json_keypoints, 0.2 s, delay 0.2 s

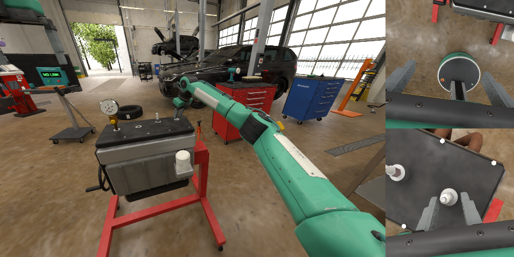R 844 -172 48, 36 24 -90, 56 -83 0, 37. L 614 235 337, 0 0 -100, 0 -100 0, 110. Camera 142 -30 336, 84 -28 -47, -32 -95 0
{"right": {"points": [800.0, -201.1, 155.6, 827.7, -148.5, 47.6, 859.4, -195.3, 47.7]}, "left": {"points": [614.2, 234.7, 456.8, 614.0, 169.8, 336.8, 613.9, 299.8, 336.9]}}

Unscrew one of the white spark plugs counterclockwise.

{"right": {"points": [793.0, -150.2, 155.2, 850.5, -136.7, 47.0, 835.5, -191.2, 47.0]}, "left": {"points": [614.7, 235.8, 456.4, 614.4, 171.0, 336.3, 614.4, 301.0, 336.5]}}
